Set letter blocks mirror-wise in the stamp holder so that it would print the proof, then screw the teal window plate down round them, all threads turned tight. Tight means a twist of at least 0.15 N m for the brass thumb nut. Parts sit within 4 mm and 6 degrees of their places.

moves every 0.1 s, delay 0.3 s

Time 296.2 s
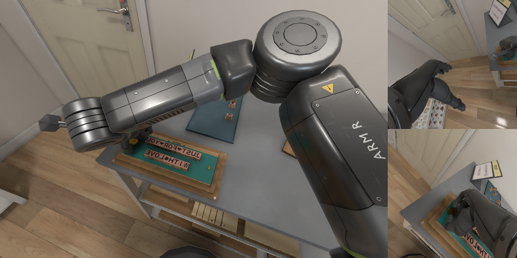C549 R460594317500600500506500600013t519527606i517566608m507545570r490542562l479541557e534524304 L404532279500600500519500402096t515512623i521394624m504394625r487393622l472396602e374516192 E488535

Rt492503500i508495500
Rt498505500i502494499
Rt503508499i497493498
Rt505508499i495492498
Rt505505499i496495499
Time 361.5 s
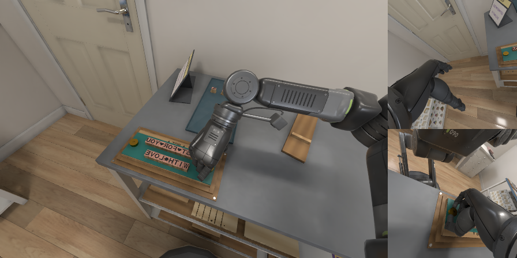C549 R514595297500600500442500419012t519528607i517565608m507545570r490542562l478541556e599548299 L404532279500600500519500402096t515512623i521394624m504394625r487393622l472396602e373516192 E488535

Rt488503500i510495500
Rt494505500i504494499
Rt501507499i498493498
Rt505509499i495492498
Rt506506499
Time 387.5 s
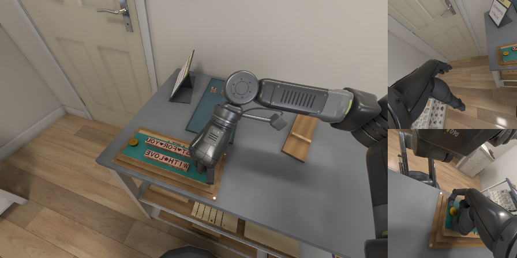C549 R514595297500600500442500419005t504532607i529560608m507545570r490542562l478541556e599548299 L404532279500600500519500402096t515512623i521394624m504394625r487393622l472396602e373516192 E488535

Rt507503498i494498498
Rt508503497i494497497
Rt509503497i495496497
Rt508503497i495494497
Rt506503497
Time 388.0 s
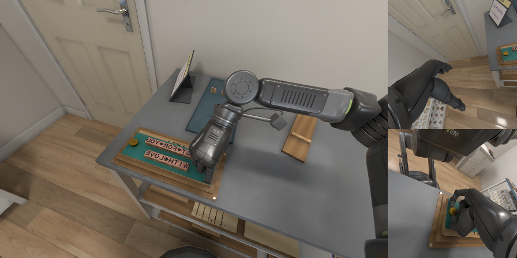C549 R514595297500600500442500419006t509533607i525562609m507545570r490542562l478541556e599548299 L404532279500600500519500402096t515512623i521394624m504394625r487393622l472396602e373516192 E488535

Rt504497500i498499500
Rt503497500i500502500
Rt502496500i500504500
Rt499497499
Rt493499500i505502500
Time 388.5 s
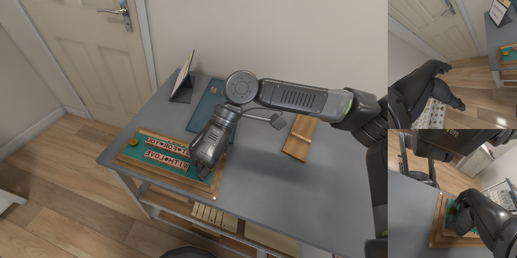C549 R514595297500600500442500419009t518530607i517564608m507545570r490542562l478541556e599548299 L404532279500600500519500402096t515512623i521394624m504394625r487393622l472396602e373516192 E488535

Rt488501500i511498500
Rt486503500i513495499
Rt490504500i508494499
Rt497506500i501494499
Rt503508499i497493498
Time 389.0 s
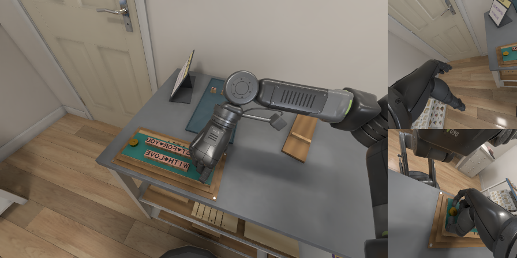C549 R514595297500600500442500419015t513527607i523568609m507545570r490542562l478541556e599548299 L404532279500600500519500402096t515512623i521394624m504394625r487393622l472396602e373516192 E488535

Rt506508498i496492498
Rt506505499i497495499
Ri496497499
Rt506503498
Rt507503498i495497498
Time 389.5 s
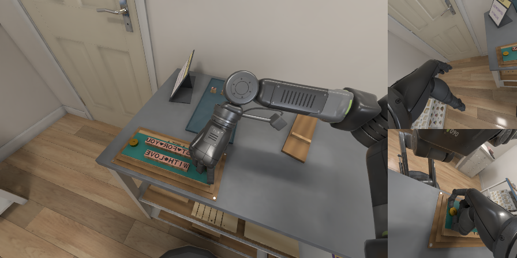C549 R514595297500600500442500419003t505534607i529559607m507545570r490542562l478541556e599548299 L404532279500600500519500402096t515512623i521394624m504394625r487393622l472396602e373516192 E488535

Rt508503498i494497498
Rt509502497i494496497
Rt508503497i494495497
Rt507503497
Rt506504497
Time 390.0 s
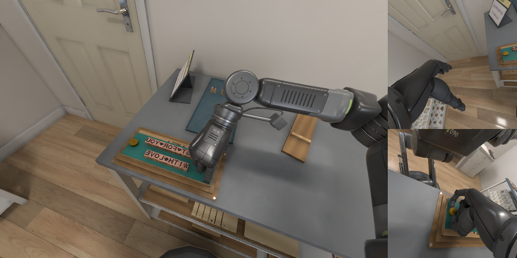C549 R514595297500600500442500419006t510532608i525563609m507545570r490542562l478541556e599548299 L404532279500600500519500402096t515512623i521394624m504394625r487393622l472396602e373516192 E488535

Rt503497499i499500499
Rt502496500i499504500
Rt501496500
Rt496498500i503503500
Rt490500500i509499500
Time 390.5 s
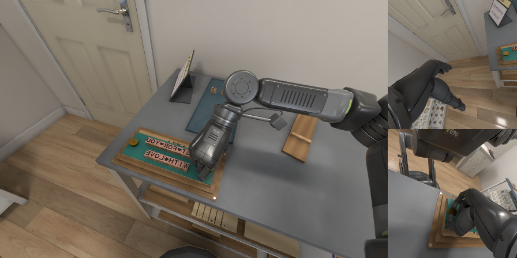C549 R514595297500600500442500419010t518530607i518564608m507545570r490542562l478541556e599548299 L404532279500600500519500402096t515512623i521394624m504394625r487393622l472396602e373516192 E488535

Rt486502500i513496500
Rt488503500i510495500
Rt495505500i504494499
Rt501507499i498493498
Rt505509499i496492498
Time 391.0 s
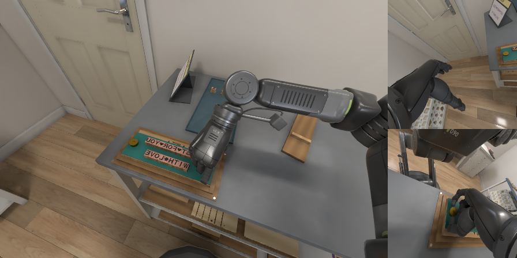C549 R514595297500600500442500419015t512526607i524568608m507545570r490542562l478541556e599548299 L404532279500600500519500402096t515512623i521394624m504394625r487393622l472396602e373516192 E488535

Rt506506499i496494498
hold
Rt506503498i496497498
Rt507503498i495497498
Rt508503498i495497498
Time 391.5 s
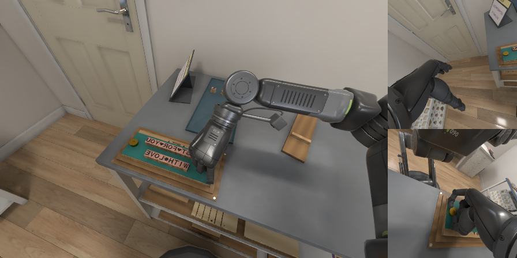C549 R514595297500600500442500419003t505533607i529559607m507545570r490542562l478541556e599548299 L404532279500600500519500402096t515512623i521394624m504394625r487393622l472396602e373516192 E488535

Rt508502498i494496498
Rt508503497i494495497
Rt508503497
Ri497494497
Rt504497499i499499499
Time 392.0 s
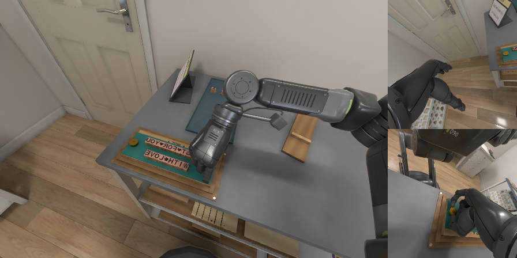C549 R514595297500600500442500419007t512532607i524563609m507545570r490542562l478541556e599548299 L404532279500600500519500402096t515512623i521394624m504394625r487393622l472396602e373516192 E488535

Rt503497499i499502499
Rt502496500i500504500
Rt498497500i501503500
Rt492499500i507501500
Rt487501500i512498500
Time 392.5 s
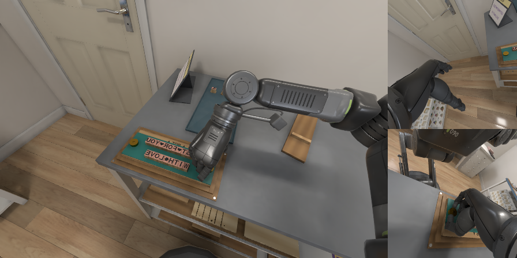C549 R514595297500600500442500419011t519529606i518565608m507545570r490542562l478541556e599548299 L404532279500600500519500402096t515512623i521394624m504394625r487393622l472396602e373516192 E488535

Rt486503500i511495500
Rt492504500i506495500
Rt499506500i500493499
Rt504508499i497492498
Rt506508499i496492498
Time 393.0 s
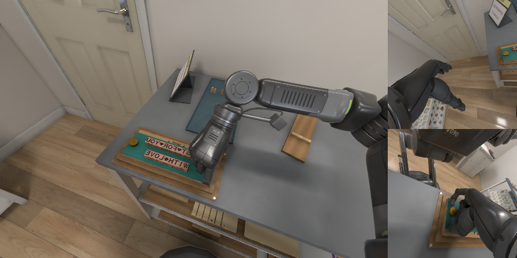C549 R514595297500600500442500419013t507527607i529566608m507545570r490542562l478541556e599548299 L404532279500600500519500402096t515512623i521394624m504394625r487393622l472396602e373516192 E488535

Rt505505499i497496498
R501500499t505504499i496497498
Rt506503498i495497498
Rt507503498i494497498
Rt508502498i494497498
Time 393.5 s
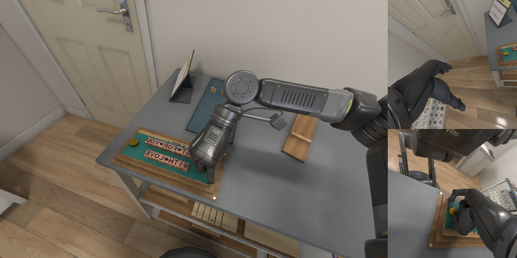C549 R514595297500600500442500419003t506533607i529559608m507545570r490542562l478541556e599548299 L404532279500600500519500402096t515512623i521394624m504394625r487393622l472396602e373516192 E488535

Rt509503497i495496497
Rt508503497i495494497
Rt507503497
Ri498493497
Rt502502498i500495497
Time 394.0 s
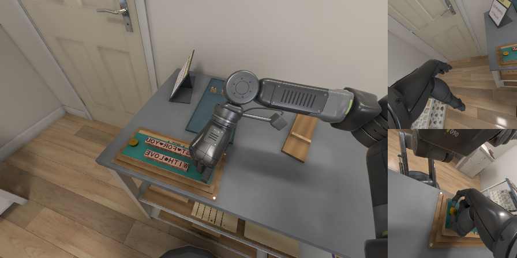C549 R514595297500600500442500419007t512532607i523564609m507545570r490542562l478541556e599548299 L404532279500600500519500402096t515512623i521394624m504394625r487393622l472396602e373516192 E488535

Rt501499499i500500499
Rt501496500i500504500
hold
Rt500497500
Rt499499500
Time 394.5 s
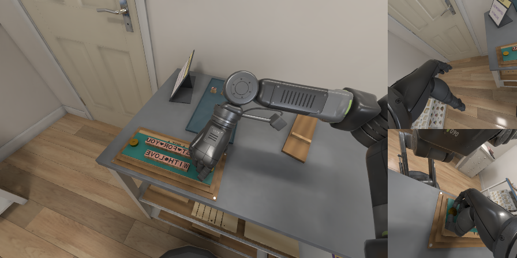C549 R514595297500600500442500419011t519529606i517565608m507545570r490542562l478541556e599548299 L404532279500600500519500402096t515512623i521394624m504394625r487393622l472396602e373516192 E488535

hold
Rt501500500
Rt500499500m500499502r500499501l500500501
Rt498499500i499501499m500499504r500500502l500500502
Rt498499500m500499504r500500502
R500499499500494500500t499498500i500502499r500500502
R499499500500480500500i500501500l501500501
R499499500500469500500r500499501
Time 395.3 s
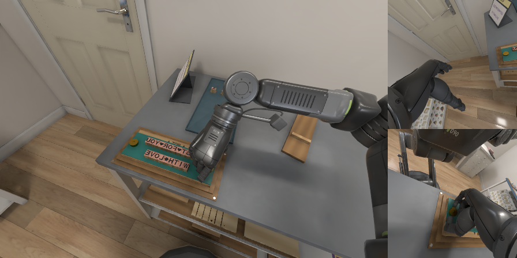C549 R514595297500600500442500419016t519525606i517569608m507544571r490541563l478541556e599549299 L404532279500600500519500402096t515512623i521394624m504394625r487393622l472396602e373516192 E488535

R499499500499465500500l500499501e470499515
R500498499500464499500l500499501
R501498498500465499500
R501499498500471500500
R501500499500485500500
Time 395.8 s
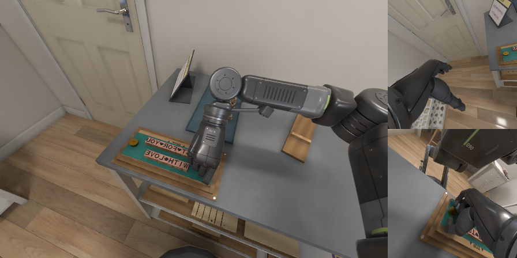C549 R514595297500600500476499403019t517523606i517571608m507544574r490541566l478540558e590549304 L404532279500600500519500402096t515512623i521394624m504394625r487393622l472396602e373516192 E488535

hold
hold
hold
Rt500502500i500498500
Rt500505500i500495500
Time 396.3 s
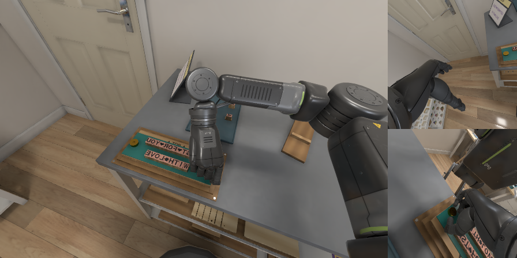C549 R514595297500600500515500401019t517523606i517570608m507544574r490540566l478539559e581550307 L404532279500600500519500402096t515512623i521394624m504394625r487393622l472396602e373516192 E488535

hold
Ri501495500
Rt500502500i501495500
R501499500i500499500
Rt500502498i501496497m500500499
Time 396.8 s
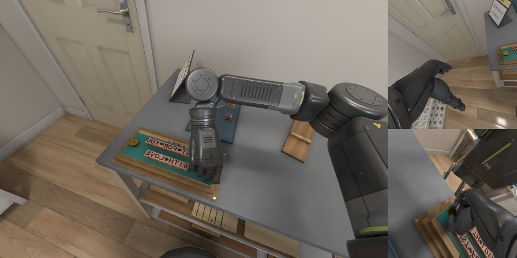C549 R514595297500600500514500401012t517527606i517566608m507544574r490540566l478539559e581550308 L404532279500600500519500402096t515512623i521394624m504394625r487393622l472396602e373516192 E488535

Rt501508496i502490495m500500497r500500497l501500498
R501499500500501500500t501513494i503485492
R501499499500509500500i502486493m500500497r500500497l501501497e507497498
R501499500500519500500t501511496i502487495m500500497r500500497
R501499500500525500500t501506498i501492497m500500497l501500498
R501499500500527500500t501507497m500500497r500500497l500500498
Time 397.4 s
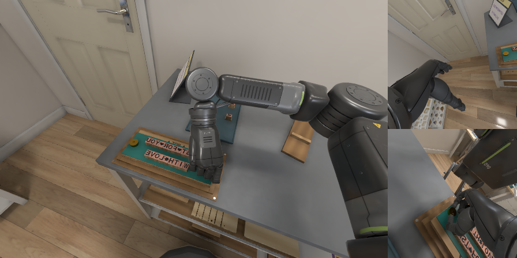C549 R514595297500600500514500401010t518529606i518564607m507544571r490540564l479540558e581550308 L404532279500600500519500402096t515512623i521394624m504394625r487393622l472396602e373516192 E488535

R501500500500527500500t501508496i501490495m500500497l500500498e523499490
R501500500500527501500t501507497i501491496m500500497r500501497l500500498
R501500500501527501500t501508496i502490495m500500497r500501497l500501498
R501500500500527500500t501510496i502488495l500501498
R501500500500526500500t501512495i502487494m500501498r500501498e521497487
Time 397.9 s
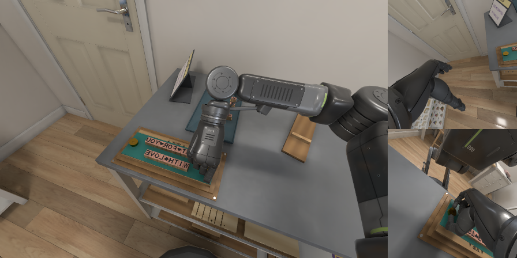C549 R514595297501600499473500404010t517529606i518564608m507544567r490540560l479540554e590549304 L404532279500600500519500402096t515512623i521394624m504394625r487393622l472396602e373516192 E488535

R501500500500526500500t502513494i502486493l500501499
R502499500500526500500t504515493i503484492r499501499
R502499500500527501500i503485492r499501499
R502499499500527501500
R502499499500527500500t505514493e519495485
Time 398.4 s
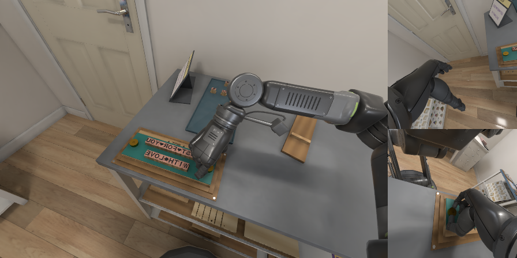C549 R514595298501600500428500430009t515529606i518563608m507545563r490542556l478542551e601548297 L404533279500600500519500402096t515512623i521394624m504394625r487393622l472396602e373516193 E488535

R502499499500527500500
R502499499500525500500
R502499499500517500500
Rt507513494i501486493r500501500
hold
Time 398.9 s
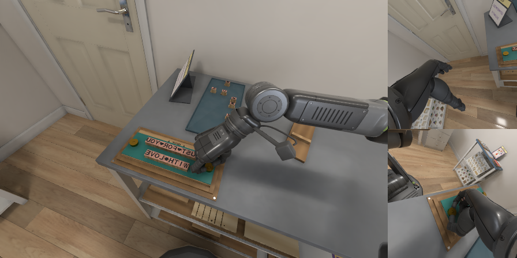C549 R514595298500600499404500472009t514530607i520563608m507545563r490542556l478542551e611547290 L404532279500600500519500402096t515512623i521394624m504394625r487393622l472396602e373516192 E488535

hold
R501500499t504507497i500492496
Rt500501500i500499500r500499500
Rt499499500i500501500
Rt499498500i500502500
Rt500497500i500502500
Rt500496500i500503500
Rt501494500i499506499m500499504r500499502l500499501
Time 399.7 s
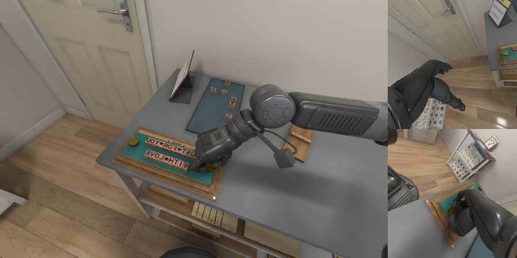C549 R514595298500600499402500482009t514530607i520564609m507545563r490542556l478542551e613546288 L404532279500600500519500402096t515512623i521394624m504394625r487393622l472396602e373516192 E488535

Rt502496500i498505499m500500506r500499506l501498505
Ri497503500m500500506r500499506l500499503
Rt502500500i498500500m500500506r500499503l501499505
R501499499501493500500m500499505r500500502l501499504
R501499500501477500500r500500502e489501510
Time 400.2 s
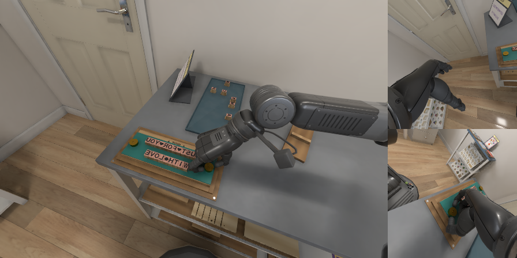C549 R514595298500600499402500482017t514524606i520569608m507544565r490541557l478541552e613546288 L404532279500600500519500402096t515512623i521394624m504394625r487393622l472396602e373516192 E488535

R501500500501463500500r500500502l500500502
R500500500500457500500m500500501r500500502l500500501
R500500499500457500500r500500502e470504523
R500499499500458500500
R500499499500458499500
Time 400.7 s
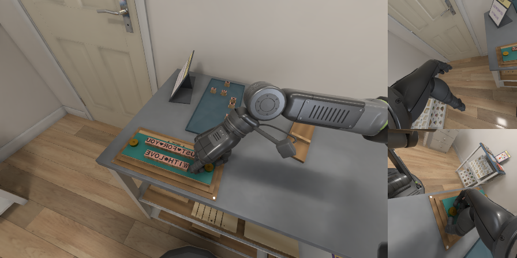C549 R514595298500600501411500455018t516523606i517570608m507543573r490541564l479539559e608547292 L404532279500600500519500402096t515512623i521394624m504394625r487393622l472396602e373516193 E488535

R500499498500458499500e464500520
R500499498500457500500
R501499499501457500500
R501499499500465499500e471498511
R500499499500482499500
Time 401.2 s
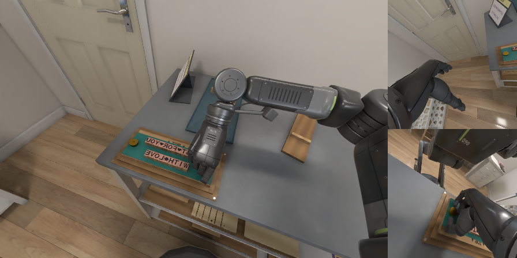C549 R514595297500600500467500405018t516523606i517570608m507543574r490540566l479539559e592549303 L404532279500600500519500402096t515512623i521394624m504394625r487393622l472396602e373516192 E488535

hold
R502500500501500500500
hold
R501499499t501502500i500498500
Rt501505500i500495500
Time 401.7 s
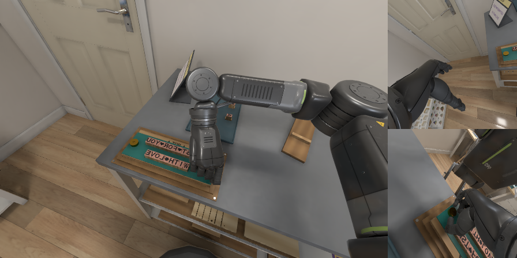C549 R514595297500600500514500401018t516523606i517570608m507543574r490540566l479539559e581548307 L404532279500600500519500402096t515512623i521394624m504394625r487393622l472396602e373516192 E488535

Ri500495500
Ri500495500
Rt500502500i501495500
Rt499498499i500499499
Rt500503498i501495497m500500498r500500499l500500499
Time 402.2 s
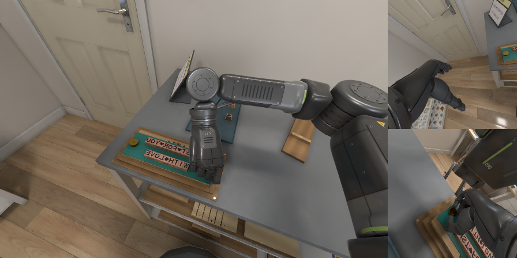C549 R514595297500600501514501401012t517527606i517566608m507543574r490540566l479539559e581548307 L404532279500600500519500402096t515512623i521394624m504394625r487393622l472396602e373516192 E488535

Rt501510495i502490494m500500497r500500497l500500497
Rt502513495i503487493m500500497l501500497
R501499500500506500500t501512495m500500497r500500497
R501499500500513500500t501514494i502484492m500500497r500500497l501501498
R502499500500517501500i502484492m500500497l501501498
R501500500500518501500m500500497r500500497l500500498
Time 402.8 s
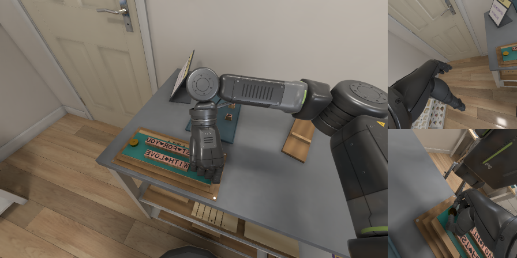C549 R514595297500600501514501401009t517529606i518564607m507544571r490540563l479539557e581548307 L404532279500600500519500402096t515512623i521394624m504394625r487393622l472396602e373516192 E488535

R501500500500514500500t504514493m500500497l500500498
R501500500500509500500m500500497r500501497l500500498
R502500500500507500500
R502500499500506500500m500501498l500501498
R502500499500506500500
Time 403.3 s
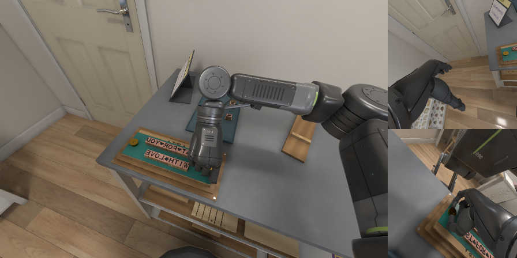C549 R514595298500600501489501401009t516529606i521564608m507544567r490540559l479540554e587549305 L404532279500600500519500402096t515512623i521394624m504394625r487393622l472396602e373516192 E488535

R502500500500506500500t505514493m500501498r499501499e506497497
R502500500501506500500
R501500499501506500500
R501501499500507501500t507514493r500501499l500501500
R501501500500507501500
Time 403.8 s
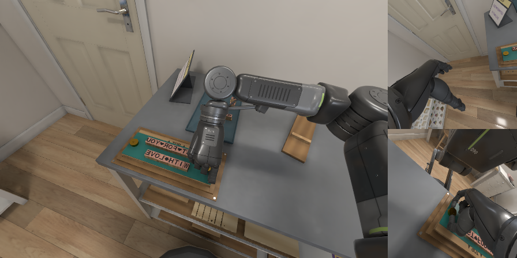C549 R514595298500600500478500402009t514530606i522564608m507545563r490542557l478541551e589549304 L404532279500600500519500402096t515512623i521394624m504394625r487393622l472396602e373516192 E488535

R501501500500507500500
R501500500500506500500
R501499499500499500500
Rt509514493
hold
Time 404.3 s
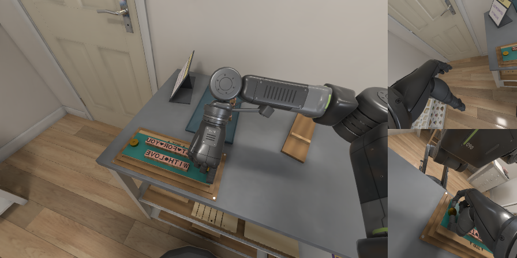C549 R514595298500600500468500405009t514530606i522564608m507545562r490543556l478542551e592549303 L404533279500600500519500402096t515512623i521394624m504394625r487393622l472396602e373516193 E488535

hold
hold
Rt506511495i498486493
Rt502504498i499495497
Rt499500500i501500500
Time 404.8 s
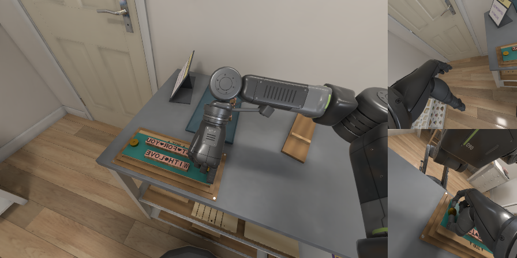C549 R514595298500600500469500405009t516530607i522564609m507545562r490543556l478542551e592549303 L404533279500600500519500402096t515512623i521394624m504394625r487393622l472396602e373516192 E488535

Rt497499500i502502500
Rt497497500i501503500
Rt499496501i501504500
Rt499495500i500506500m500500501r500500501l500500501
Rt500491500i498510500m500499505r500500503l501498503
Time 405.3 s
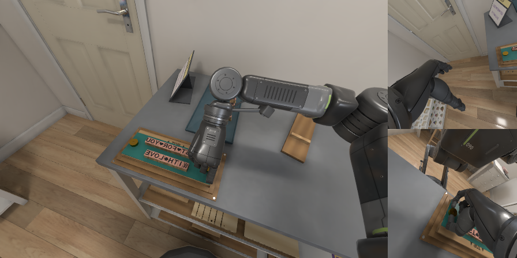C549 R514595298500600500468500405010t516529607i521564608m507545562r490543556l478542551e592549303 L404533279500600500519500402096t515512623i521394624m504394625r487393622l472396602e373516192 E488535

Rt500491500i497510500m500499506r500499504l501497504
Rt500494500i496506499m500500506r500498506l500499504
Rt500498500i497502499m499500506r500498505l500500502
Ri497500499m499500505r500501503l500500502
R501498500r500500502
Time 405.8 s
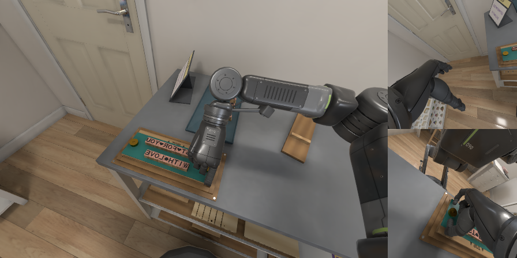C549 R514595298500600500468500405027t516518607i520576608m507544568r490542560l478540554e592549303 L404533279500600500519500402096t515512623i521394624m504394625r487393622l472396602e373516192 E488535

R501490500i499500500m500500502r500500502l500500502
R500478500
R498461500l501500502e496482501
R495448501r500499501e491475502
R491446503e486473503
